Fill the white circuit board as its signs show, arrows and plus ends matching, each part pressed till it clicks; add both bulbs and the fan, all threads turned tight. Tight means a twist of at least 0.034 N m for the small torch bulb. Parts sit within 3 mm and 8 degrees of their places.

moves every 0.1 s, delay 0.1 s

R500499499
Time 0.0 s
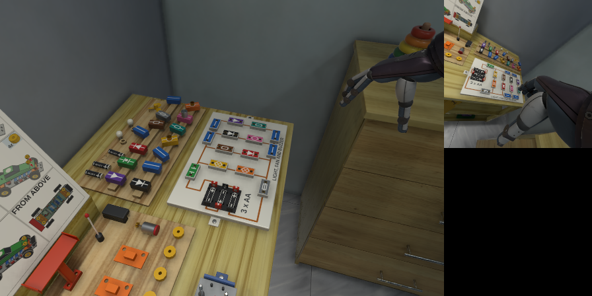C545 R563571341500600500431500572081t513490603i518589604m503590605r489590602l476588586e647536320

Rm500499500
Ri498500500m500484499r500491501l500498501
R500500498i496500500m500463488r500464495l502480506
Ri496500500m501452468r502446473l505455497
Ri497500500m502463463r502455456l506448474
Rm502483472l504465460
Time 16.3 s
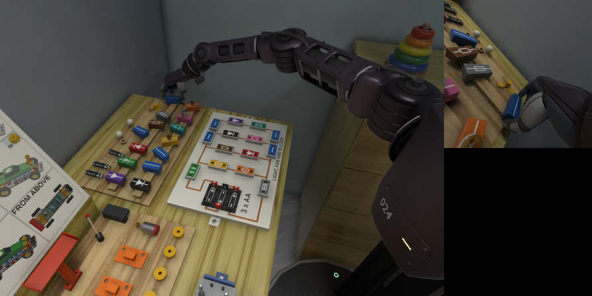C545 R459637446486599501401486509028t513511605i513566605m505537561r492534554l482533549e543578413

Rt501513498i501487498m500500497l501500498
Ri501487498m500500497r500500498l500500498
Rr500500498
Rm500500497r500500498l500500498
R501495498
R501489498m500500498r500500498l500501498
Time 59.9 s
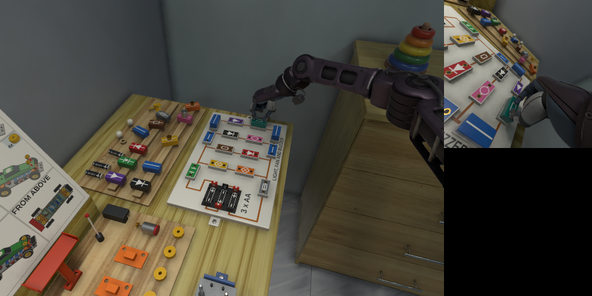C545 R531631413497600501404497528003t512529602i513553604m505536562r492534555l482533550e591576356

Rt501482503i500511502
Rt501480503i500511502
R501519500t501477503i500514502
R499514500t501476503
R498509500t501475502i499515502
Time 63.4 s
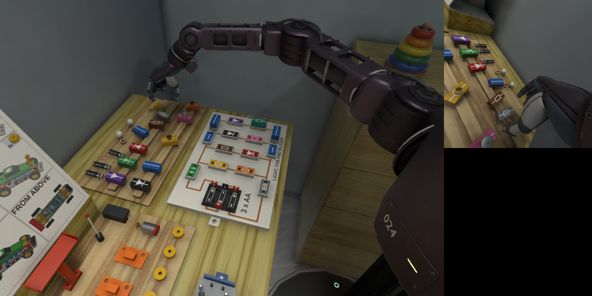C545 R458618419500600500400500493037t512505604i512573605m505536562r492534555l482533550e546570407

hold
hold
hold
R496506495500503500500
R491512489500507500500
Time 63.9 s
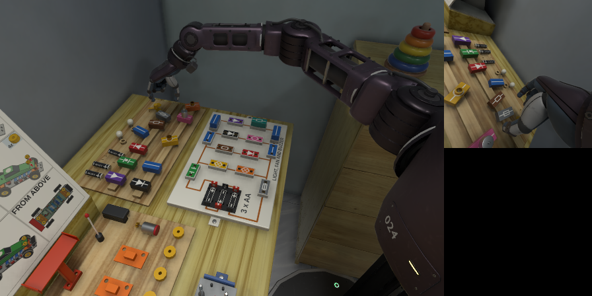C545 R458619418500600500400500494037t512505604i512573605m505536562r492534555l482533550e546570406

R485520483500511500500
R483525482500512500500
R488524486500510500500
R495519493500506500500
R499510497
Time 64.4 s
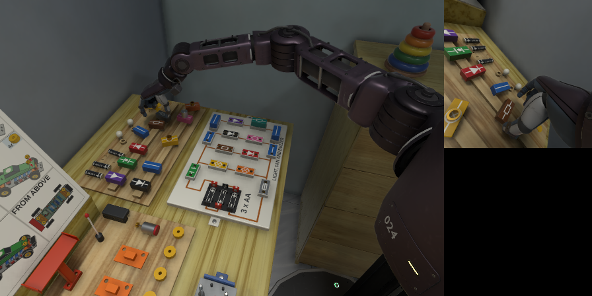C545 R451630412500600499401500511037t512505604i512573605m505536562r492534555l482533550e540573403

hold
R501500499
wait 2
R501504500
R501509500
R501512499501500500500
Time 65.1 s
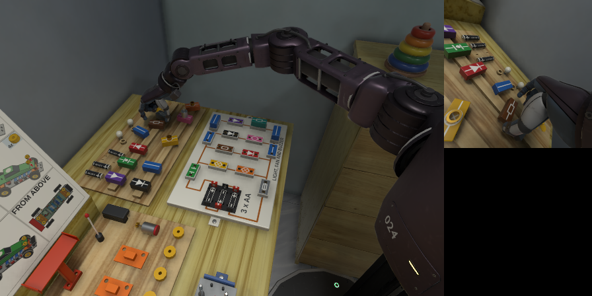C545 R451632412500600499401500512037t512505604i512573605m505536562r492534555l482533550e539574403

R501511499t500505500i500494500
R501508499
R501505499
Rt500504500i500495500
Rt500504500i500495500
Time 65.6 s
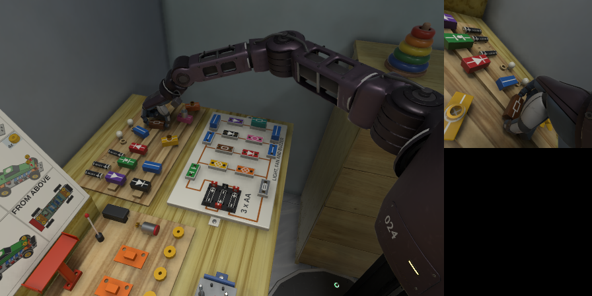C545 R451637412500600500401500512030t512510604i512567605m505536562r492534555l482533550e539575403

Rt501500500i500500501
Rt501504500i501496500
R500498499t501509499i501491499m500500498r500500498l500500498
R500492499t500512499i501487498m500500497
R501483499t500512499r500500497l501500498
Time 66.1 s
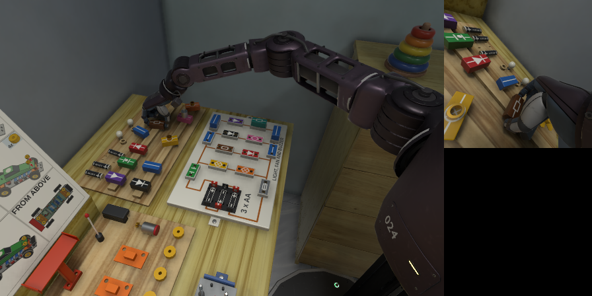C545 R451636412500600500401500512027t513511604i513565605m505536561r492534554l482533549e539575403

R502469501t500514499i501487498m500500497l501500498
R503459504t501514498m500500497r500500498
R504461506r500500498l500500498
R504471506500499500500t501513498m500500497r500500498l500500498
R503484504e501492500
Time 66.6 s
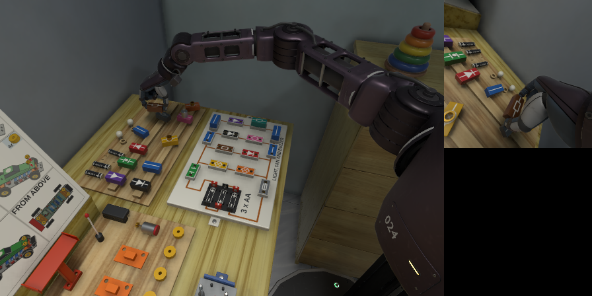C545 R452619415500600500401500511027t512512604i512565605m505536556r492533551l482533546e542570404

Rm500500498r500500498l500501498
hold
Rm500501498r500501498l500501498
B500501500
R501499499 B497506497
B491517492
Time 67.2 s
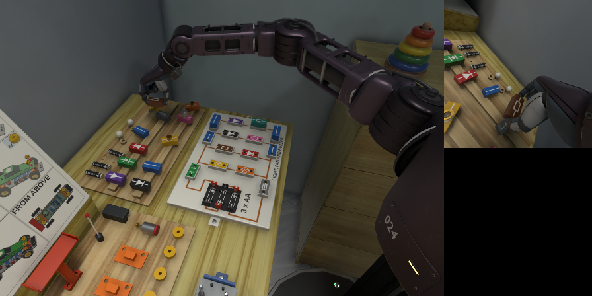C545 R453618415500600500401500511027t512512604i512565605m505537553r492534548l482534543e542569404

Rr500501499l500501499 B484529486
B478540482
B474548478
B471555475
B471557473
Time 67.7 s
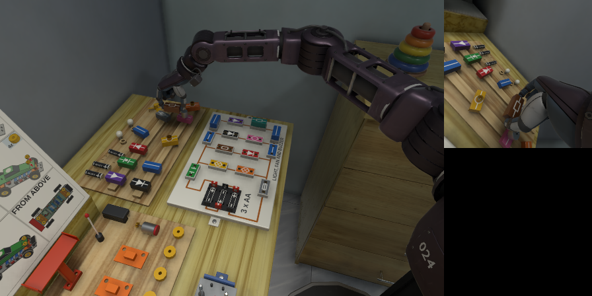C545 R471618405500600500401500517027t512512604i512565605m505537553r492535547l482535542e563569387

B471557474
B472553475
B474548478
B479539482
B485528487
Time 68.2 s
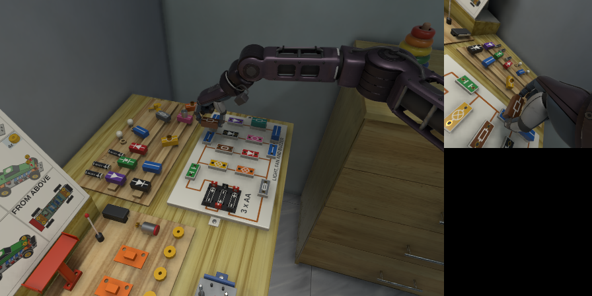C545 R497618389500600500403500526027t512512604i512565605m505537553r492535547l482535542e585569363

B492516492
hold
hold
hold
hold
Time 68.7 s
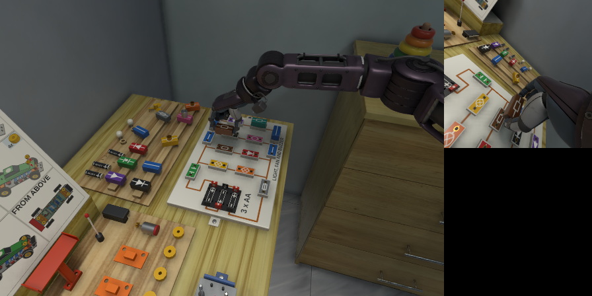C545 R502618386500600500404500527027t512512604i512565605m505537553r492535547l482535542e588569360

hold
hold
hold
R502513503
R504526505499499500500
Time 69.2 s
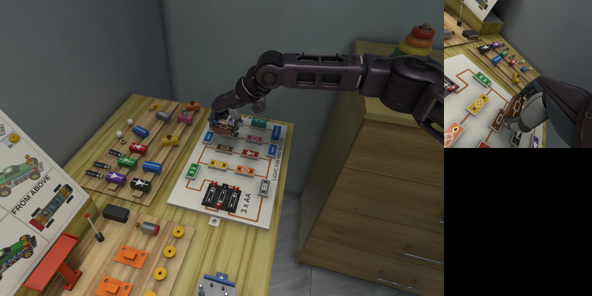C545 R502618385500600500404500527027t512512604i512565605m505537553r492535547l482535542e588569360

R504532506
R503528504
R502516501500500501500
hold
hold
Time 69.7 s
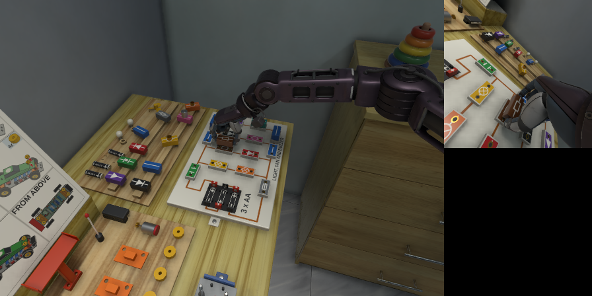C545 R503631388499600499404500527027t512512604i512565605m505537553r492535547l482535542e587574360

hold
hold
hold
R500502499
R500504499501500499500
R500504499
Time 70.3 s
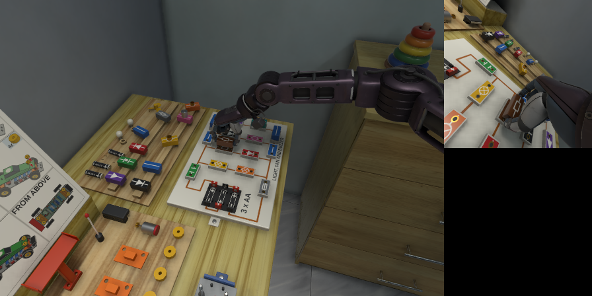C545 R503632388500600499404500527027t512512604i512565605m505537553r492535547l482535542e587574359

R500504499
R500504499
R501504499
R501504499
R501503499
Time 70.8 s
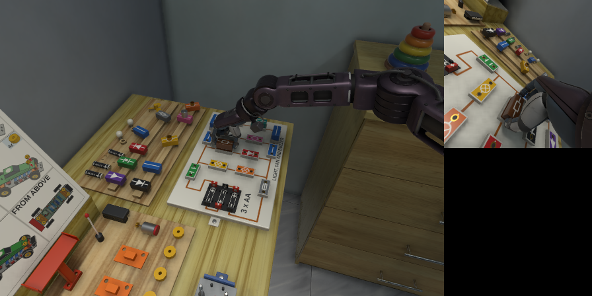C545 R503634388500600500404500526027t512512604i512565605m505537553r492535547l482535542e586575359

hold
R501500498
Rt500513499r499501500
hold
Rt500510499i502490499r500501500
Rt500503500i500497500r501500500
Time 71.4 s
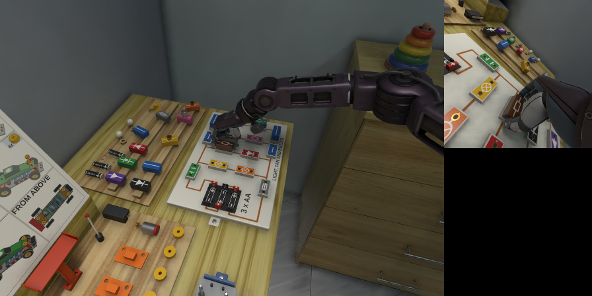C545 R503635388500600500404500527027t512512605i512565605m505537553r491536547l482535542e586575359

Rt501499500i500501500r501499500
R500500499t500497500i499503500r500499500
Rt501495500i500505500
Ri500504500
Rm500499502r500500502l500499501
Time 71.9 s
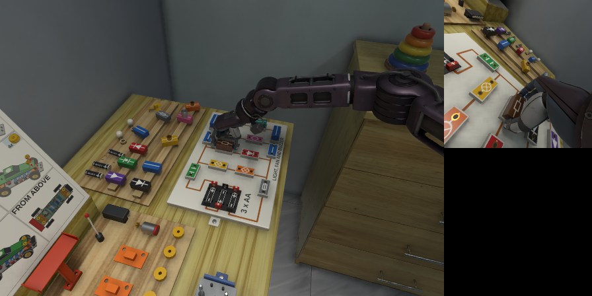C545 R503635388500600500404500526033t512508605i512570606m505537553r492535547l482535542e586575359

Rt500499500m500500505l500499503
R501497499m500499506r500499505l501497504
R501492499t500501500m500499506r500499503l501499505
R502486499m500500505l500499502
R502485498r500500502l500500502
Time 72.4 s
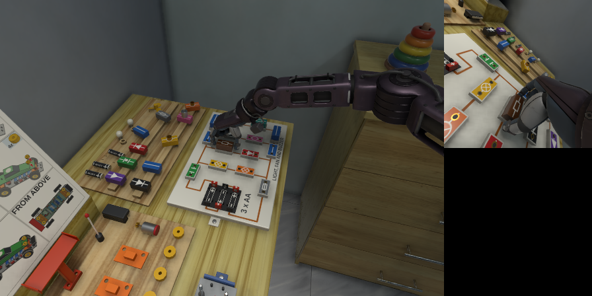C545 R503633388500600500404500527035t513507605i512571606m505536560r492534552l482533547e587574359

R501489498t500505500i501495500r500500504l500500503
R500494499t500511500i501489500
R500497499i500489500
Rt500510500i500495500
R501500498t500504500i500495500
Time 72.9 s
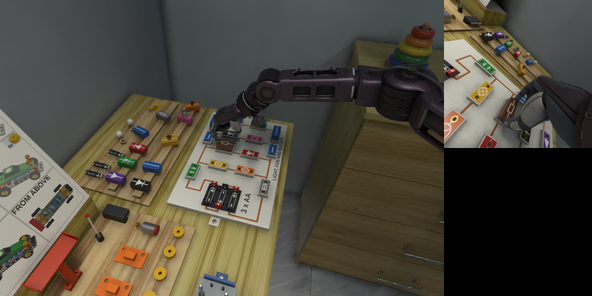C545 R503630388500600500404500526020t513516605i513561606m505537562r492534555l482533550e587573360

R501501499t500504500
R501502499t500509497i501487497m500500499r500500499l500500499
R501504499t500502499i500497499m500500501r499500500l501500500
R502507498i500501500
R503509498t500496501i499506501m500500501r500500501
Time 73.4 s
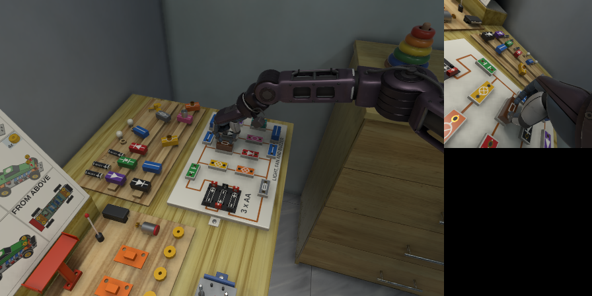C545 R504631388500600500404500527008t513524603i513553604m505537562r492534555l482533550e587574360

R503512498i499506502
R504516498t500494502i499506502
R504520498t500493502i499506502
Rt500491503i499507502
R503521499t501489503
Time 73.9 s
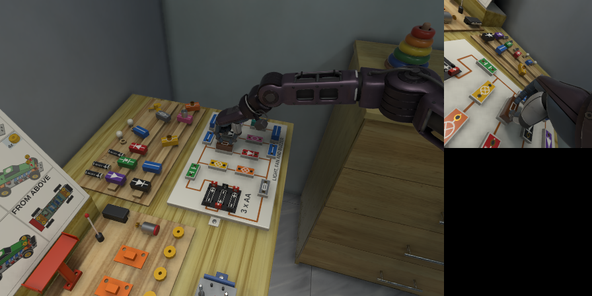C545 R504631387497600500404497527007t512527603i512556605m505537563r492534556l483533550e588574360

Rt501487503
Rt501485502i500506501
R502520500t501483502i500507501
R500515500t501482502i500508501
R499509500t501481503
R498506500t501481503i500509502
